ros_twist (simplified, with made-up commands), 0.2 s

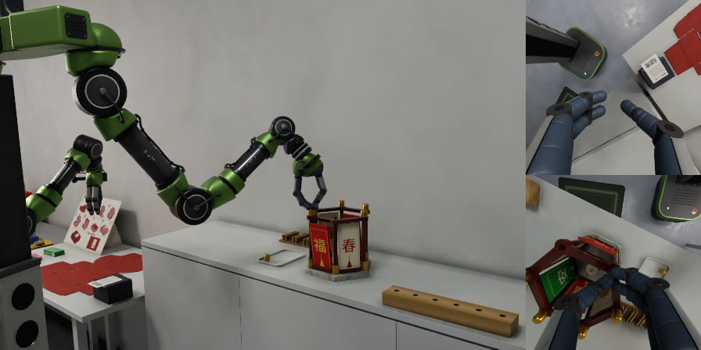R 493 -610 212, 1 -5 -100, -21 98 -5, 0, tips 0 -9 145, 12 5 145, -12 5 145. L 434 182 159, -9 -3 -100, 87 49 -9, 19, tips 0 19 145, 12 -18 147, -12 -18 146. Base. Camera -868 -1120 509, 89 43 -14, 43 -90 -3

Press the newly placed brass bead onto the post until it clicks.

right_twist: {linear: {x: -0.003, y: 0.001, z: 0.018}, angular: {x: 0.00, y: 0.00, z: 0.00}}
right_gripper: {position: 0.001}
right_thumb: {thumb_x: 0.000, thumb_y: -0.016, thumb_z: 0.004}
right_index: {index_x: 0.000, index_y: -0.013, index_z: -0.008}
right_middle: {middle_x: 0.000, middle_y: -0.016, middle_z: -0.010}
left_twist: {linear: {x: 0.000, y: 0.000, z: 0.000}, angular: {x: 0.00, y: 0.00, z: 0.00}}
left_gripper: {position: 0.019}
left_thumb: {thumb_x: 0.000, thumb_y: 0.000, thumb_z: 0.000}
left_index: {index_x: 0.000, index_y: 0.000, index_z: 0.000}
left_middle: {middle_x: 0.000, middle_y: 0.000, middle_z: 0.000}
cmd_vel: {linear: {x: 0.000, y: 0.000}, angular: {z: 0.00}}
